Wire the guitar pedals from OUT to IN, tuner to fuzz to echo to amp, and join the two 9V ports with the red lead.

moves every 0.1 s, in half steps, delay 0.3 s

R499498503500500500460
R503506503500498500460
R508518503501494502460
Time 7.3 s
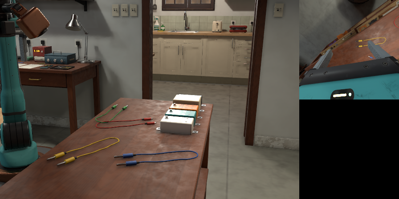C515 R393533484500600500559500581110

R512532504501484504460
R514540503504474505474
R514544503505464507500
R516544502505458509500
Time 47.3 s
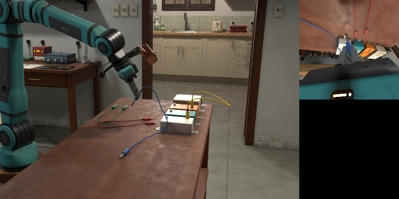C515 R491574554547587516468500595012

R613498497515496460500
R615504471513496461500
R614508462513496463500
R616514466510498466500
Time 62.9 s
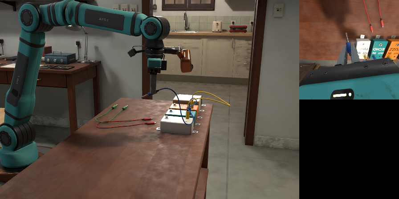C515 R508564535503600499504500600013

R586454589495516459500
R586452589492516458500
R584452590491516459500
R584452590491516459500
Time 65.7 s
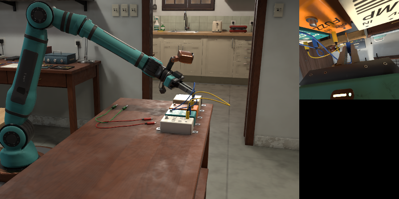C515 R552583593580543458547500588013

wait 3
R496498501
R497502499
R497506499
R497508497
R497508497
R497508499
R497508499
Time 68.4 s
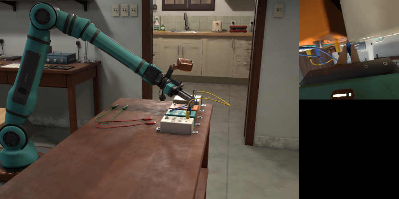C515 R551593593580542457547500588013

R497522499501500504500
hold
hold
hold
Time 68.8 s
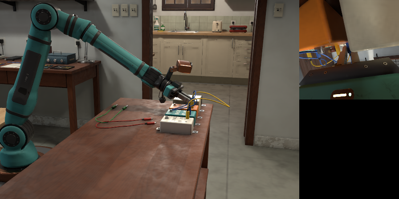C515 R551593593581540457547500588013

R497512499
R497502499
R497498499
R497494499
R497492499
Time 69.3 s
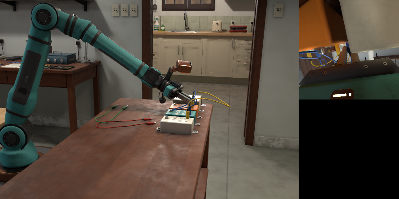C515 R551593593581540457547500588013

hold
hold
hold
R496496500
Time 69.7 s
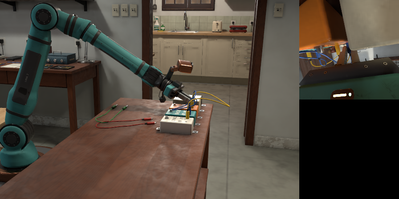C515 R552593593580542457547500588013

hold
hold
hold
R497496499500500500510
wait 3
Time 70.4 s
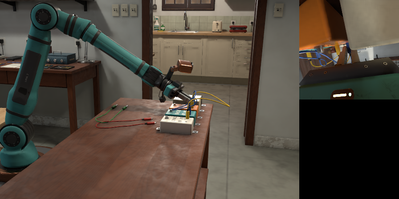C515 R552593593580543458547500588014

R493494503
R482486509
R462478519501502502500
R438470528501504504500
R422470532505508509508
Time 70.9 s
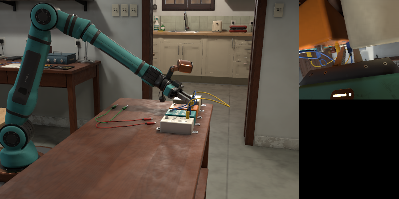C515 R551593593580543458547500588023

R423474529508514514500
R433482526512520519500
R441490520516524524500
R443492518518526525500
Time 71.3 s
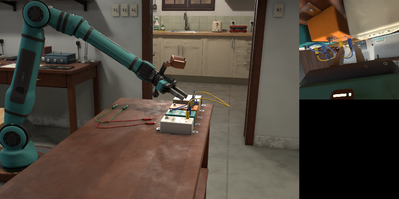C515 R541589598577546456550500587031

R443492518521528526500
R441496519523528527500
R439496519525528527500
R437496520525530527500
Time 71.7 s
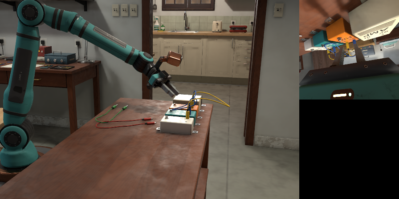C515 R531587601564559451561500579031

R438496517526530524500
R438498517528530523500
R438500517528530522500
R438498517529530521500
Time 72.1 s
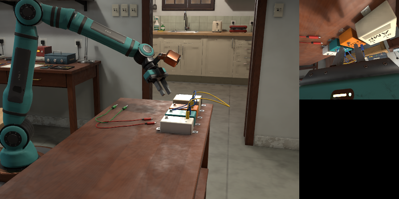C515 R521587605544575451574500567031

R440500517529530519500
R440500517531530518500
R440500517532530518500
R438500517534530515500
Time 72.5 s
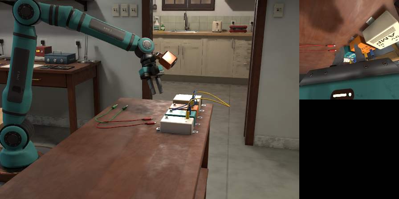C515 R510587608526588459585500553031

R439500515533528513500
R437500516532528511500
R439500515534530510500
R439502515536530510500
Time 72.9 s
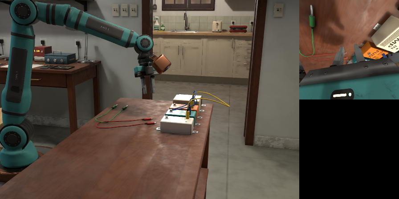C515 R499588611509597476594500535031

R440502517535530508500
R440502517534528506500
R440504517534530504500
R441506514536530503500
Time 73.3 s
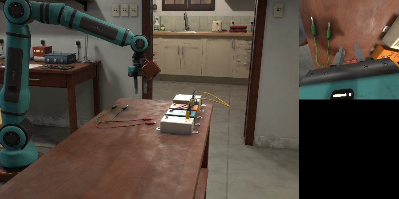C515 R489588614501600495598500518031

R441506514537530501500
R443508513536528499500
R442510516535528497500
R442514516535528497500
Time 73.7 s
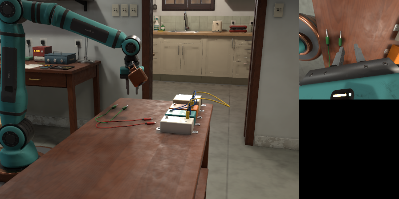C515 R480590616500599514600500502031

R441518514535530495500
R441524514532528494500
R437536516528524494500
R441542514519516495500
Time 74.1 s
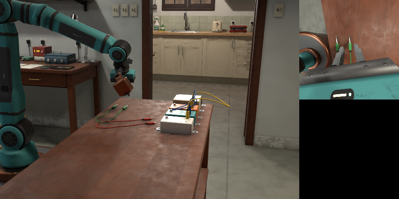C515 R470592619505594534599500485031

R452540510
R469528508
R484516504
R493506503500500500500
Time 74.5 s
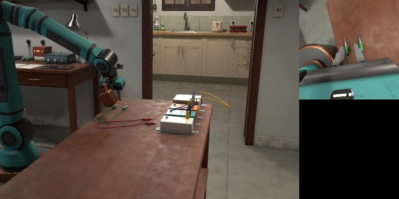C515 R459599621514587548596500471031

hold
hold
hold
hold
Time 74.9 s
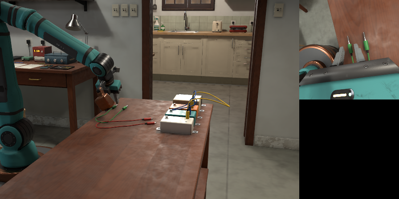C515 R457602622514587548596500471031

hold
R499506498
R499514496500502500500
R499524496
R499528496
R497526497500502500500
R497518499
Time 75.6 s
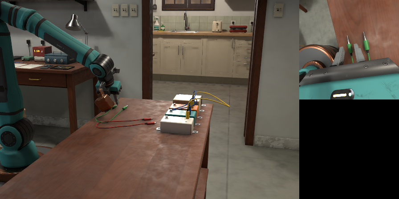C515 R457604622515587548595500470031

R497508499
hold
hold
R498498501500500500469
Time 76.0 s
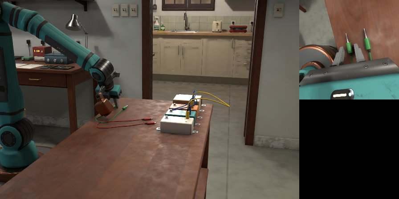C515 R457608621515587548595500469031

hold
hold
hold
hold
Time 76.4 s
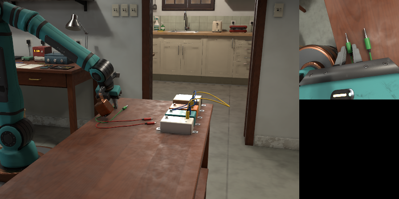C515 R457608621515587548595500469013

hold
R500482500
R500462500497498499500
R501430497492494501500
R507408495484488504500
R517402489477482507500
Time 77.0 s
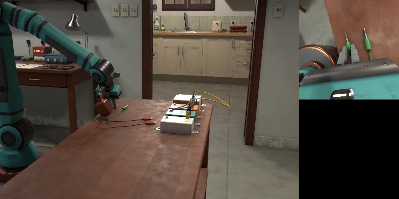C515 R457607621515587548595500469013

R530410484469476508500
R542426475464474507500
R551436472464472505500
R558448467464472505500
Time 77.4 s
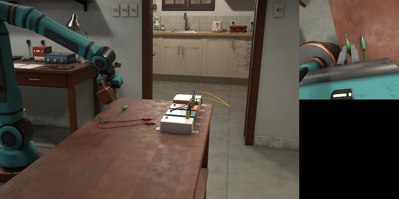C515 R459592620510591539597500477013

R564454465463472504500
R567464461462472502500
R568468461461472498500
R570474458461472498500
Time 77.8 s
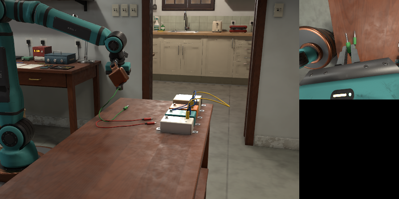C515 R467582616502598522600500491013

R571478457462472495500
R573482457461474494500
R573484457462474491500
R573484457462472491500
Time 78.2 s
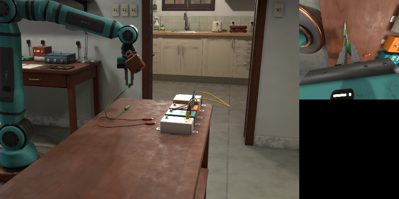C515 R481576608500600496599501510013

R573484457463472488500
R573484457463472487500
R573486457465472486500
R573486457464472484500
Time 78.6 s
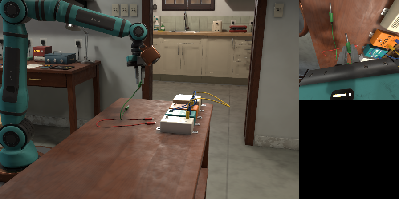C515 R492574602505597477597500524013

R573486457466472483500
R573486457465472481500
R573488457466472479500
R575490456466472479500
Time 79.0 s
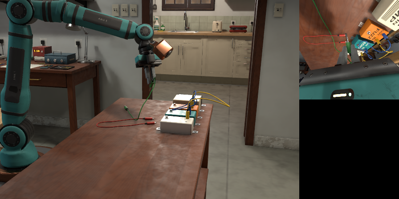C515 R508572593520588456591500542013

R575494456467472476500
R575498456469472475500
R575502454471472475500
R578508451473472474500
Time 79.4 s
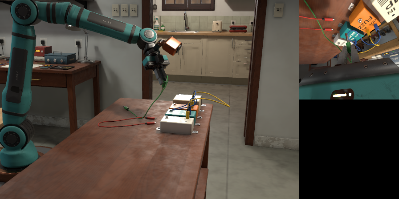C515 R519570587535576446584500555013

R579520448475474475500
R572542453482480481500
R560558460489488487500
R539558472
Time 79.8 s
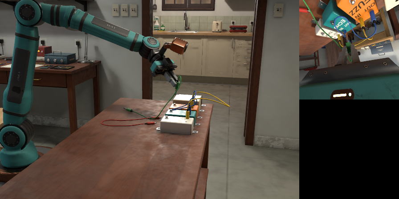C515 R535571578556557441572501569013

R519544482
R505522492
R499506496
hold
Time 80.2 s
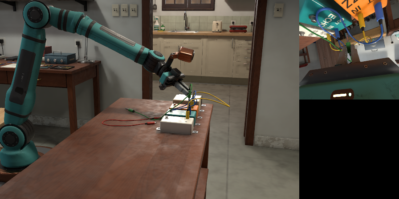C515 R545579572564549441567501574013

hold
hold
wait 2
R498498501
R498502501
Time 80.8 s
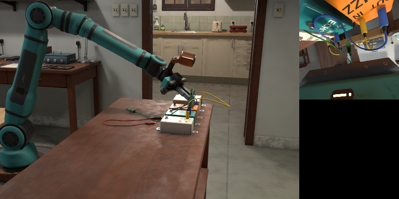C515 R546582571564549441567500574013

R498506501
R499508498
R499508498
R497508499
R498508501
R498508501
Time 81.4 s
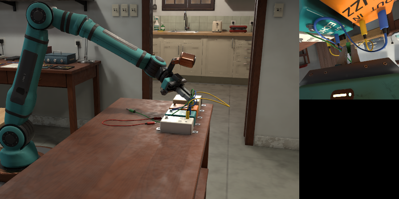C515 R546584571564549441567500574013

R497510499
R497510499
hold
R498506501
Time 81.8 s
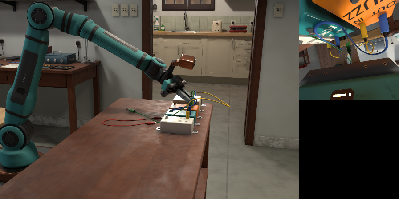C515 R546586571564549441567500574013

hold
R498498501
hold
hold
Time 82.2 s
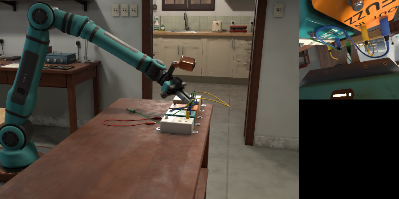C515 R546587571564549441567501574013

R498506501
R498516501
R498528501
R498532501
R500538500
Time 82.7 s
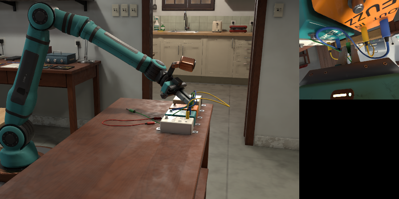C515 R546589571564549441567501574013

R500536500
R500538500
R500532500
hold
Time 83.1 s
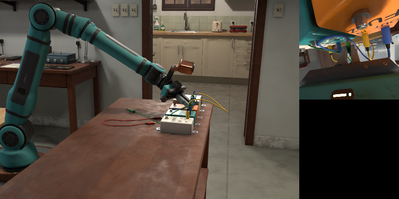C515 R546592571565547440568500574013

hold
hold
hold
hold
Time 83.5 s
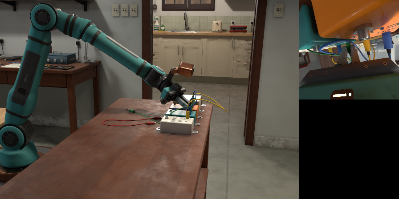C515 R546593571565547440568500574013

R500512500
R500504500
R500498500
R500494500
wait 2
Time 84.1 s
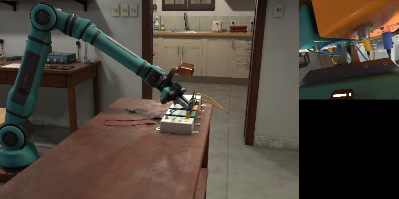C515 R546593571565547440567501574013

hold
R496496500500500500500
hold
hold
hold
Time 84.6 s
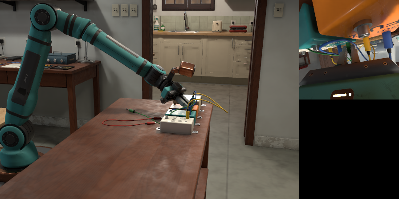C515 R546593571564549441567501574013

R498496501500500500510
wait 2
R497496499
R494494502
R485486512502498499500
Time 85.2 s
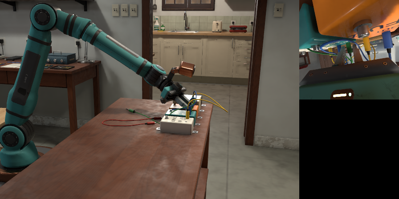C515 R546593571564549441567501574023

R474476523503502501500
R461468532506508504500
R455468534509518507508
R461476528513526512500
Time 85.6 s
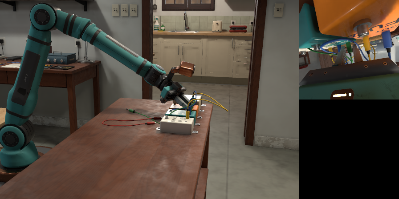C515 R545593571564549441567501574023

R470482518519534516500
R477490513522536517500
R479492512524538517500
R478492510523538515500
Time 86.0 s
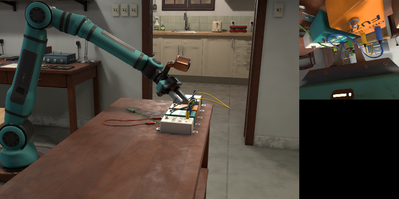C515 R538588577555555438575500566031

R478492509522538513500
R479494508524538512500
R479492506525538510500
R479494506527538509500
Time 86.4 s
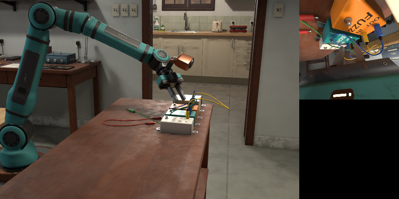C515 R535587579537567436586500550031

R478496504526538507500
R478496504526538507500
R478496504526538505500
R478496504527538503500
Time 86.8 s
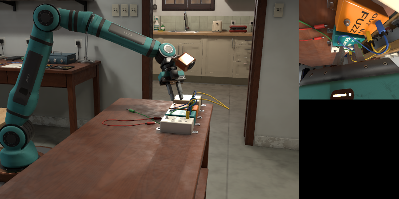C515 R531586580517580442596499527031

R478498504527538503500
R477498502528538500500
R479500502527536498500
R479500502526536496500
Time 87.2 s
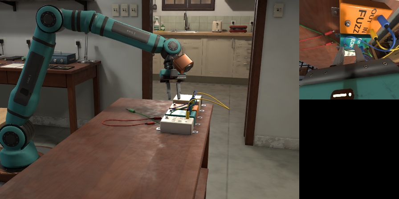C515 R528586581502588453600499504031

R478500500526538496500
R478500500528538494500
R480502499527538492500
R480502499526538490500
